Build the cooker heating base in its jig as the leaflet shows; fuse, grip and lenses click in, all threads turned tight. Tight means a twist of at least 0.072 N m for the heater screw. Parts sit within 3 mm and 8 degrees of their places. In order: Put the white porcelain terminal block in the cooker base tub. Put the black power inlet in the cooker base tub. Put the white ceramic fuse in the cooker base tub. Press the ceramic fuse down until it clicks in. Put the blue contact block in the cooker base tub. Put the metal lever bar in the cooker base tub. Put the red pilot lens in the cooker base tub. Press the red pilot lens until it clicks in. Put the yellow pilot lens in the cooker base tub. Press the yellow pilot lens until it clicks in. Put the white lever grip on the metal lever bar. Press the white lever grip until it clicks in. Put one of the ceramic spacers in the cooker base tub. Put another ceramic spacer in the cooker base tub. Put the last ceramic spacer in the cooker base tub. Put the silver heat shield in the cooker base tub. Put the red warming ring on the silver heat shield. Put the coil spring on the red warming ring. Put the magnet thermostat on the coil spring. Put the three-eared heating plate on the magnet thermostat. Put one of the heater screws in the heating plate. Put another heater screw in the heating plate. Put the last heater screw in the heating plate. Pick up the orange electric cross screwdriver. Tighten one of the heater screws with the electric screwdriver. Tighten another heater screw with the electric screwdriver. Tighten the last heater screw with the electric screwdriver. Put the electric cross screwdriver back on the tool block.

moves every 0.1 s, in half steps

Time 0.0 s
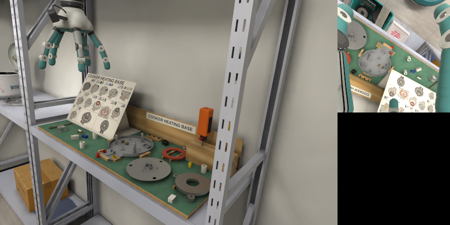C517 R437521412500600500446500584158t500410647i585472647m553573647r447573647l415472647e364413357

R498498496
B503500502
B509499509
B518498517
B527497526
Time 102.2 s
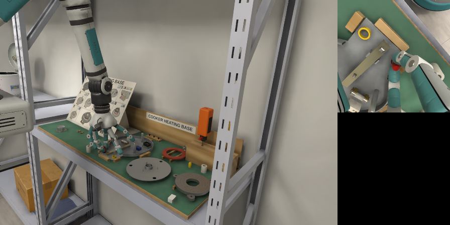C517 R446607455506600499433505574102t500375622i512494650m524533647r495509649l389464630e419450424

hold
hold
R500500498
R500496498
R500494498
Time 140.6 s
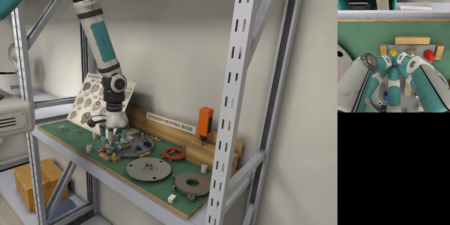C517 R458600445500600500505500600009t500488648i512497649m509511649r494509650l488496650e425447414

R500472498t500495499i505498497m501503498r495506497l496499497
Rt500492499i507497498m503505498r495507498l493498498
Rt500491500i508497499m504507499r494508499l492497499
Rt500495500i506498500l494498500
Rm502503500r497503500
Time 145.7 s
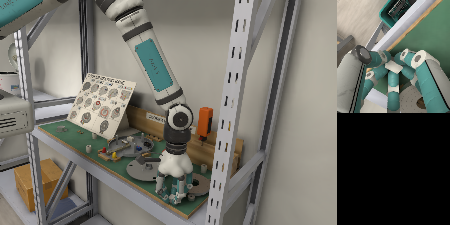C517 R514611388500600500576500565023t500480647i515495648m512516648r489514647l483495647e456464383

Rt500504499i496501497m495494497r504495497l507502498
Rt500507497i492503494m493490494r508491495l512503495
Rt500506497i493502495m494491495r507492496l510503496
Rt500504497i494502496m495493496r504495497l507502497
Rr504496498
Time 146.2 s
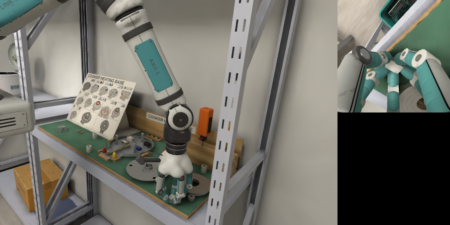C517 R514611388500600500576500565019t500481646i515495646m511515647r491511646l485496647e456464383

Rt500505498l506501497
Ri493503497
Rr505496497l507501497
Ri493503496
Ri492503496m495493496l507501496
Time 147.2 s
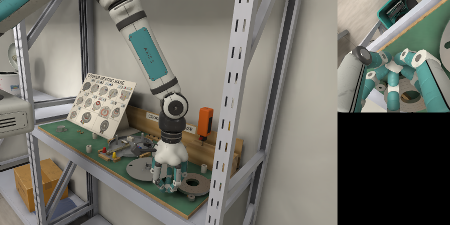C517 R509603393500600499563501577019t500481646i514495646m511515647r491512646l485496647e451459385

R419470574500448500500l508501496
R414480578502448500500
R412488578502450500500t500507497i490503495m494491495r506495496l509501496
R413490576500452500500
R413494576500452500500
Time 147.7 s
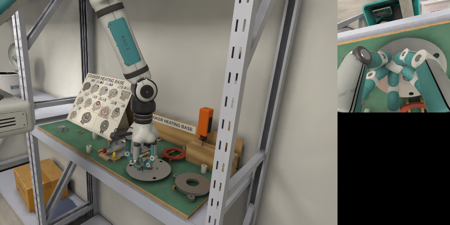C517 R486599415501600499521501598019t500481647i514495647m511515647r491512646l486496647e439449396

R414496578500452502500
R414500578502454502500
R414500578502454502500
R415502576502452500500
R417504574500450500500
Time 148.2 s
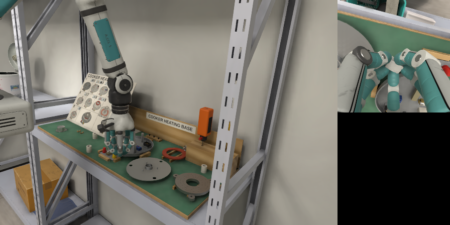C517 R463600437501600499476501597019t500481647i514495647m511515647r491512646l486496647e428446408

R425508567500454502500
R437510557502458502500
R456510540502466502500
R471510523502474500500
R488506509502484500500t500507496r506496496l509500495
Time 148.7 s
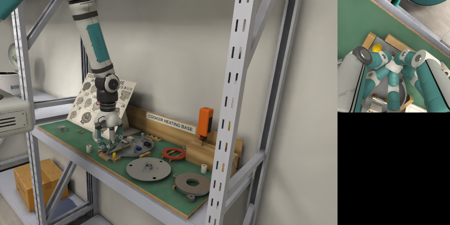C517 R450603449501600500446501584019t500481647i514495647m511515647r491512646l486496647e422447417

R496502500
hold
hold
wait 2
R502498498i490504494r506496497l508499496
R504498496
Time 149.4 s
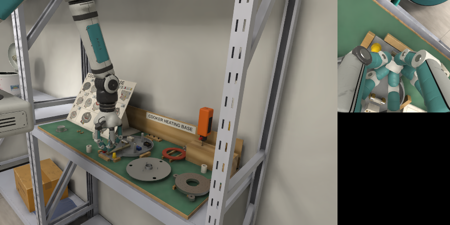C517 R451603449500600500445500584019t500481646i514495646m511515647r491512646l486496646e422447418

hold
hold
hold
R500500498502500502500
R502500498
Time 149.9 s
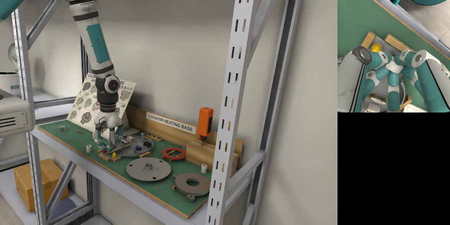C517 R451603449500600501445499584019t500481646i514495646m511515647r491512646l486495646e422447418

R502502498502498502500
R500504498
R500504498
R500504498
R500506498
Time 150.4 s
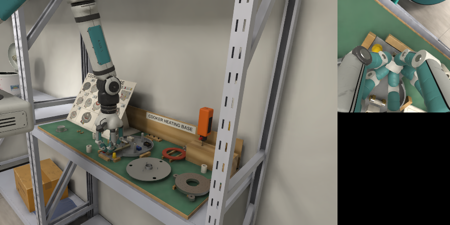C517 R451604449499600501444498583019t500481646i514495646m511515647r491512646l486495646e423448418

R498506498
R498504496
R500502496i490503494m495491495l508500497
hold
hold
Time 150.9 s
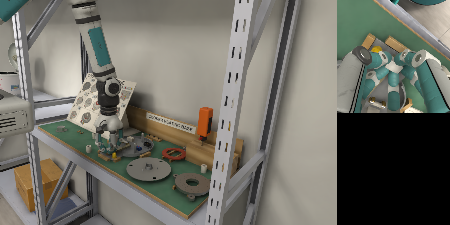C517 R451605449499600501444498583019t500481646i514495646m511515647r491512646l485495647e424449419

hold
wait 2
Rt500504498i494502497m497494497r504497498l505500498
Rt500501500i499500500m499499500r501500500l501500500
Rt500499500i501500500m500501500r500501500l499500500
Rm500501500r500501500
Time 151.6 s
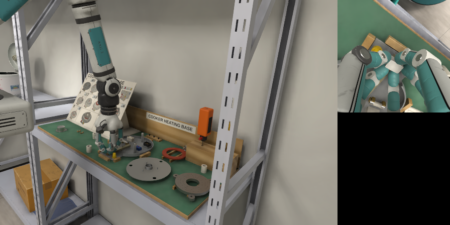C517 R451605449499600501444498583022t500480647i516495647m512516648r490513647l484496647e424449419

Rt500499499i500500499m500501499r499501499l499499499
Ri501500499m501501499
Rt500497500i503499500m502503500r498503500l496498500
Ri504499500m502502500
Ri504499500r498503500
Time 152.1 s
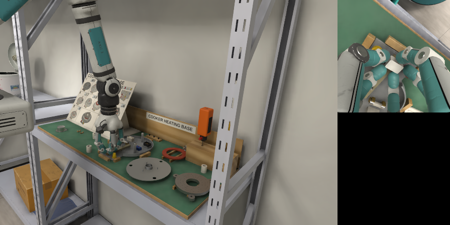C517 R451605449499600501444498583028t500477646i519494646m514519647r488516647l481494647e424449419

Ri503499500r498503500l497499500
Rt500501500
R500494498i502499501
R500488498
R500478498
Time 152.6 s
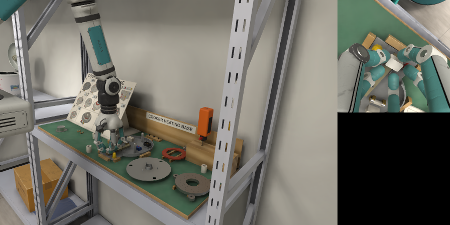C517 R451604449499600501444498583030t500478646i522493647m514519647r486518646l478493647e424448418

R498474498t500499500
R500480498
R500490498
hold
Rm499500500
hold
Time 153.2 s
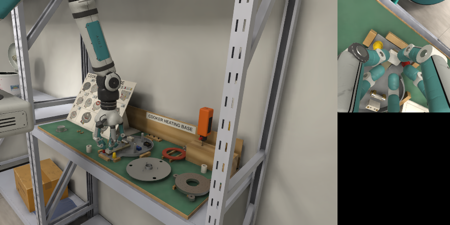C517 R451600449499600501444498583030t500477646i522493647m514519647r486518646l478493647e421446416

hold
R500498498498500498500t500502501i497501500m498497500r502498500l503501500
R498498498t500504501i495502500m497495500r503496500l505501500
R498502498t500505500i495502500m497495500l505502500
R500504498t500506500i494502500m496495500r503496500l506502500
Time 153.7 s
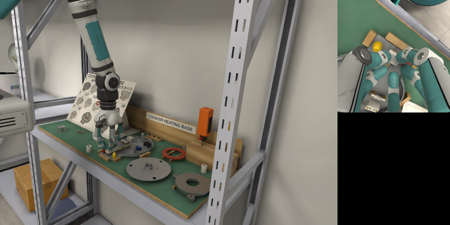C517 R451601449500600500444500583021t500481647i518494647m511515647r489515647l483495647e421446416

Rt500506500i494502500m496495500r503496500l506502500
R500500496t500505500i494502500m496495500r503496500l506502500
Rt500506499i494502499m496494499r503496499l506502499
Rt500506500i494502499m496494499r503496500l506502499
Rt500505500i494502499m496494501r503496500l506502500
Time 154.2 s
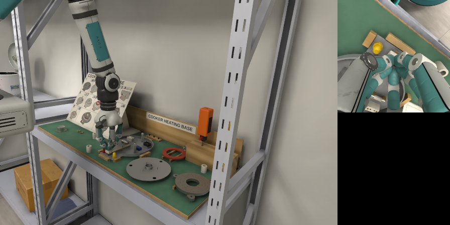C517 R451601449500600500444500583008t500489648i511496648m506509648r492511647l489497648e422447417

Rt500506499i493502501m496493501r503496499l507502501
R500500498t500507499i492503501m496494500r505494500l508502501
R500504498r505493500
R500508498t500505497i492503497m496493497r506492500
R498512498t500509495i488504495m493490495r505492494l511503495
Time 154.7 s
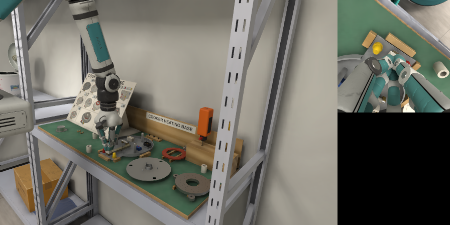C517 R451602449500600500444500583006t500489649i509497651m505508652r493510652l491498651e422447417

R498516498t500519488i473509484m484477484r515480481l527508484
R500520498t500535473i451516457m470458457r527464454l549516457
R500526496t500541464i444519439m466452439r530460442l556518439
R500530494m465453439r527463447
R502534492r526463449l555518440
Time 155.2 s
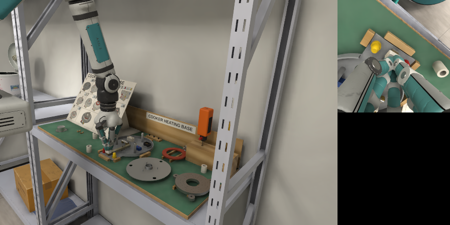C517 R451602450499600501444499583000t500493648i507497651m505505650r496506647l493498651e422448418

R502534492t500538466
R502536492
hold
hold
R500526492t500534470i449518448m467457448r524466455l550516448
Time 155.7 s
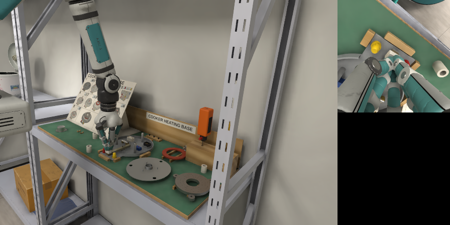C517 R451602450499600501444498583000t500493648i507497651m505505650r496506647l493498651e423448418

R500514492t500516485i470511473m479474474r512481478l530510474
R500502494t500492497i499502491m495498491r495503496l501501491
R500488494t500484499i519496498m507514498r490511500l481494498
R500470494i515497496m508515499l485495496
R500460496i513498499m506510499l487497499
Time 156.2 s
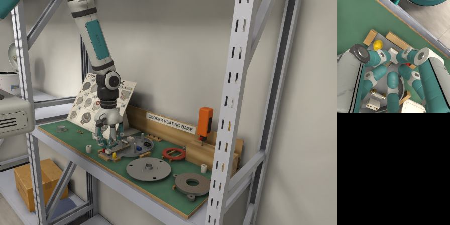C517 R451598449500600500444499583024t500478646i520494647m509516648r487515646l480494646e421446416

R500472496i505499500m503504499r498504501l495499500
R500490498t500500501
Ri499500500m501501500l501500500
Rt500501500m501500500
R494500500500504500500m501500500
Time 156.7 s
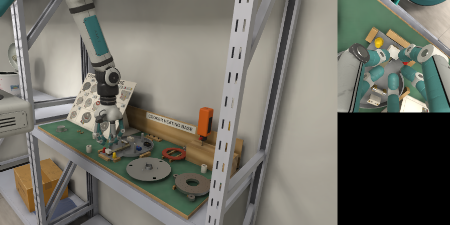C517 R451596449500600500445500583028t500477646i523493647m511518646r486518647l477493646e419444414

R470504509500526498500m501500500r501500500l501500500
R443510520500548498500i499500500m501500500
R419514526500562500500l501500500
R411516530500566500500i499500500m501500500l501500500
R425512525500558500500
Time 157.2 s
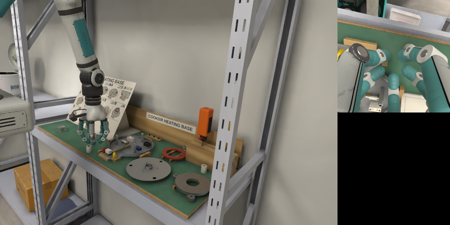C517 R433600456501600499489501599028t500478646i522494646m512517646r487518647l478494646e412444420

R449508516500544502500
R476504507502524502500
hold
hold
hold
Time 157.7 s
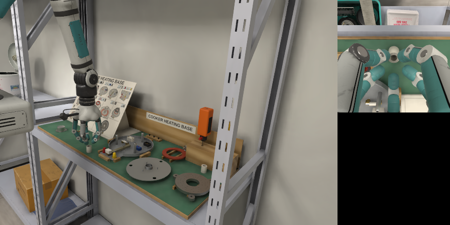C517 R428600458500600500504500600028t500478646i521494646m512518646r487518647l479494646e409444422

R500510498500502500500
R500522498
R500528496
R500528496
R500524496
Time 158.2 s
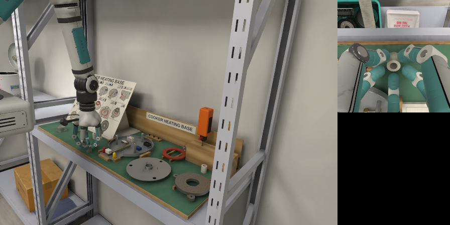C517 R428607458500600499505501600028t500478646i521494646m512518646r487518647l479494646e411448427

R500516496
hold
R500500498
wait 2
Rt500501500i499500500m500499500r501499500l501500500
Rt500504500i496501500m498496500r503496500l504501500
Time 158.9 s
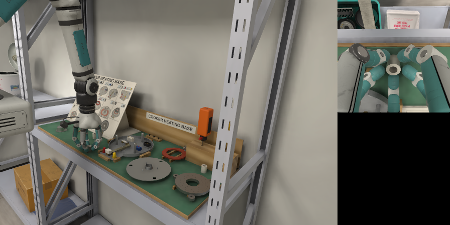C517 R428608458500600500505500600027t500478646i521494646m512517646r487517647l479494646e412450428

Rl505501500
Rt500504500i495501500m497496500r503496500l505501500
Rt500504500i495501500m497496500r503496500l505501500
Rt500504500i495501500m497496500r503496500l505502500
Rt500499500i499500499m499499499r501499499l501500499
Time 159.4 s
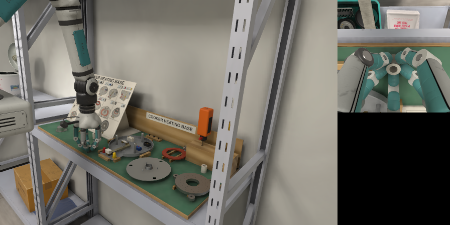C517 R428608458500600500505500600017t500483647i516495648m510513647r490513648l484495648e412450428

Rt500503498i494502496m497496496r504495496l505502496
Rt500506496i490503494m494492494r506492494l510503494
hold
Rm495494496
Rl509502496
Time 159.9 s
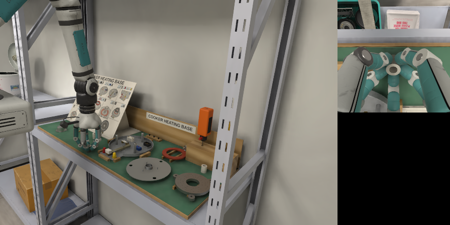C517 R428608458500600500505500600015t500483646i516495646m509512646r491512646l485495646e412450428

hold
hold
R502478498
R506454500
R523432513
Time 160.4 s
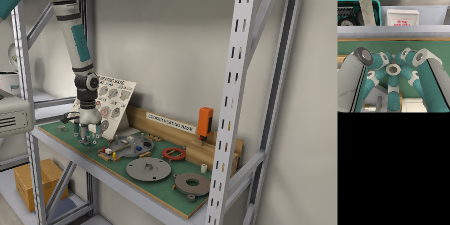C517 R429602459500600500505500600015t500483646i516495646m509512646r491512646l485495646e410447425

R543424528
R566440545
R580464556
R578486553
R568500545
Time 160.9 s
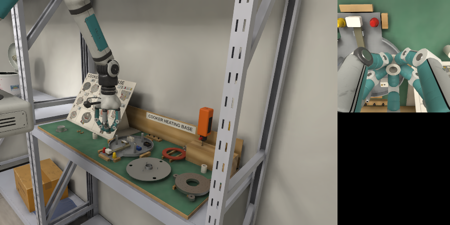C517 R447591472500600499505501600015t500483646i516495646m509512646r491512646l485495646e414445421

R547510532
R529514519
R514510507
hold
hold
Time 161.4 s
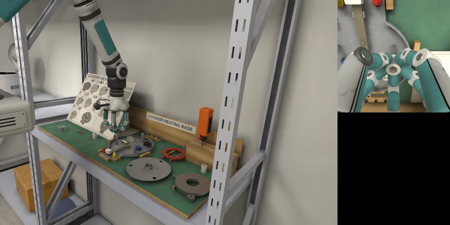C517 R453594475500600499505501600015t500483646i516495646m509512646r491512646l485495646e418450425

hold
R500500498
R500502500498500498500
R500504500
R498504498m495494497l510501495
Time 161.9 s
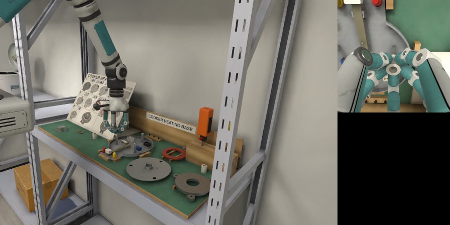C517 R453595476501600498505502600015t500483646i516495646m509512646r491512646l485495646e418451426

R500504498
R500504498
R500504498
R500504498
R500510496
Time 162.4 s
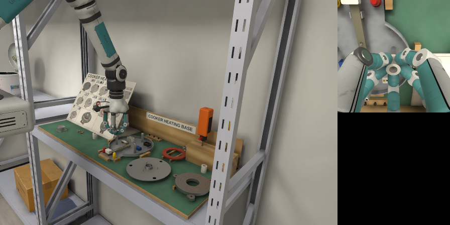C517 R453597476501600499505501600015t500483646i516495646m509512646r491512646l485495646e418451427

R500516496
R502518496
R502516498
R500516498
R498518498
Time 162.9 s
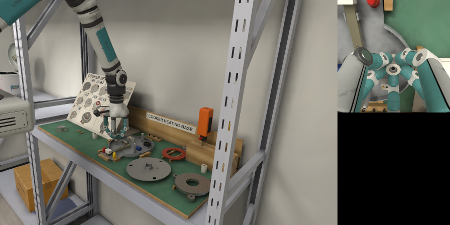C517 R453602476501600499505501600015t500483646i516495646m509512646r491512646l485495646e420454429

R500518496
R500518496
R500518496
R500516498
R500508498
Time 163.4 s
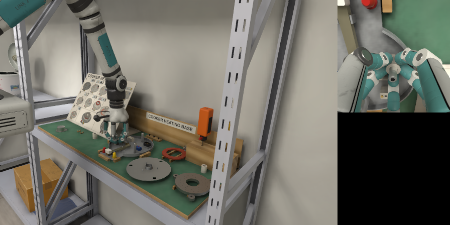C517 R453607476501600499505501600015t500483646i516495646m509512646r491512646l485494646e422458431

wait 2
Rt500504498i493502497m497496497r504496497l507502496
Rt500501499i498501499m499498499r501498499l503501499
Rt500499500i501500500m500501500r500501500l499500500
hold
Rt500499500i501500500m501501500r500501500
Rt500499500m501501500r499501500l499499500
Rt500498500i502499500m501501500
Rt500499500l499499500
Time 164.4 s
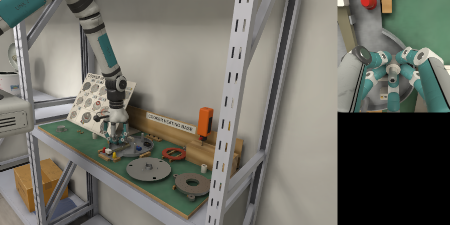C517 R453607476501600499505501600020t500481646i518494647m510513646r489514647l483494647e422458432

Rm501501500r499501500
R502494498m502502500r499502500l498500500
R500488498
R500478498m501502500
R500470498
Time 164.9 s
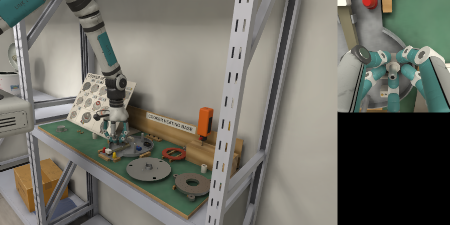C517 R453605476501600498505501600023t500480646i519493647m512515646r488516647l481494647e421456431

R500462498
R500462496
R500474496
Rt500499501
Rr500501500
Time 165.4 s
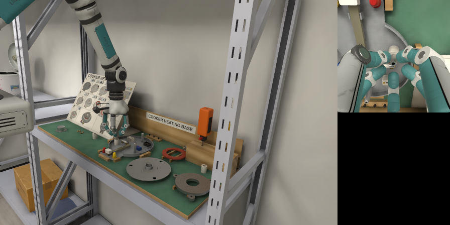C517 R453598476501600499505501600024t500480646i519493647m512516646r488516647l481494647e419452427

hold
R496494500500504500500t500499500i502500500m501502500r499502500l498500500
R475476511500524500500
R447460524502546500500
R418466538502558500500
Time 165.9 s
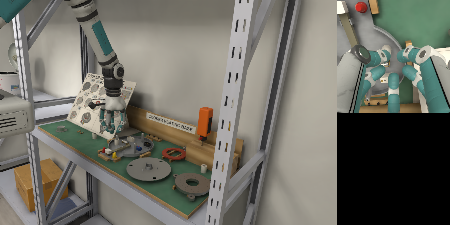C517 R448593479501600499523501597028t500478647i521493646m513518646r487518647l479494647e415450426

R400484550502560502500
R401506556502552502500
R414524550502542500500
R442540534502526500500
R471544517502512502500
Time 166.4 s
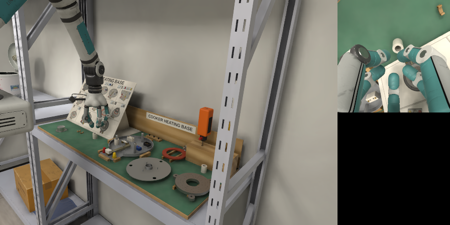C517 R424597492501600499561500579028t500478647i521493647m513518646r487518647l479493647e404452435

R492528504
R498508498
hold
R500498498500500500500
hold
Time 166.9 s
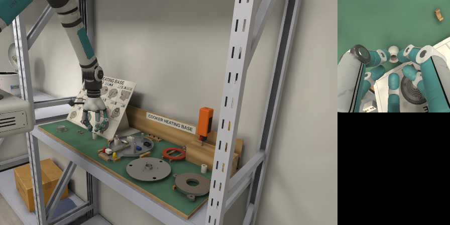C517 R423600493500600500562500578028t500478647i521493647m513518646r487518647l479493647e405455437

hold
R500508496
R498520496
R500528496
R500528496
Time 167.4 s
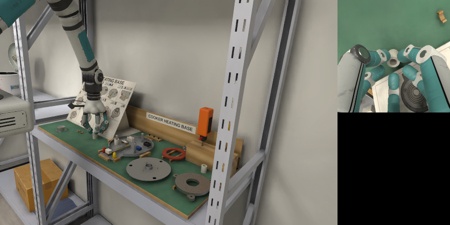C517 R423605493500600500562500578028t500478647i521493647m513518646r487518647l479493647e405457439

R500522496
R500514496
R500506498
hold
hold
hold
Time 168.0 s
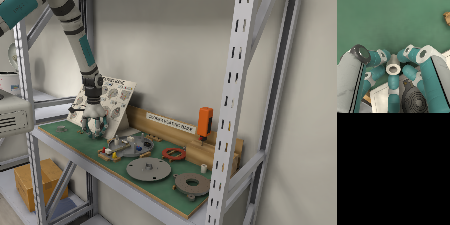C517 R423608493500600500562500578028t500478647i521493647m513518646r487518647l479493647e406460441

Rt500504500i497501500m498497500r502497500l504501500
Rt500506500i495501500m497496500r503496500l505501500
Rr503496500l505501500
Rt500506500i495502500m497496500r503496500l506502500
Rt500506500i495502500m497496500r503496500l506502500
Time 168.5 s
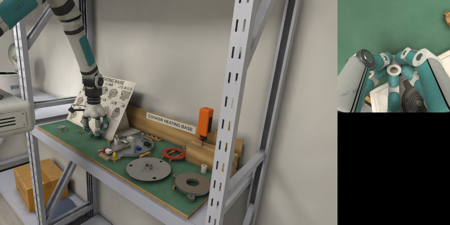C517 R423608493500600500562500578018t500485648i516495647m511515647r490514647l484495648e406459441

Rt500501500i495502500m500500499r500499500l501501500
Rt500504497i496501497m497496497r503495497l505502497
Rt500507495i491502494m494492494r506491494l510503494
Rt500508496m493491495r507490494l511504494
hold
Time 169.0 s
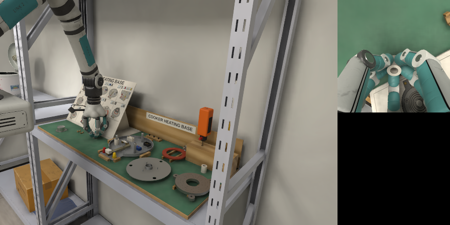C517 R423608493500600500562500578016t500486647i515496646m510514646r490514647l485495647e406460441

Rl510504494
Rt500507496i491502495r506491494
hold
hold
R504476494
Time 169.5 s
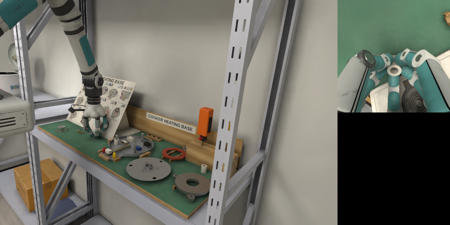C517 R423608493500600500562500578016t500486647i515496646m510514647r490513647l486495647e406459441

R510450490500496500500
R537434474502488500500
R566434455500482500500
R587448442500480500500
R597466434500478500500
